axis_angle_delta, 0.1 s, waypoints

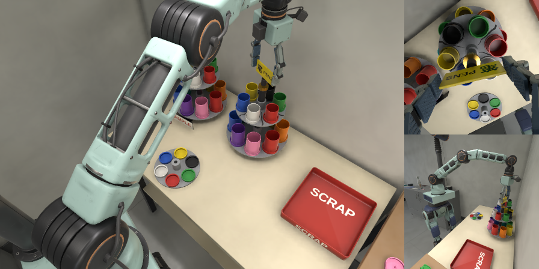R 651 226 335, 0 0 -100, -14 -99 0, 96. Base. Camera 114 -249 905, 33 53 -78, 81 -58 -6

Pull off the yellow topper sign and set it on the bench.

position: 0.0 0.0 0.0; rotation: 0.13 -0.99 0.10 0.1; gripper: 7.7
base: 0.1 0.1 0.0
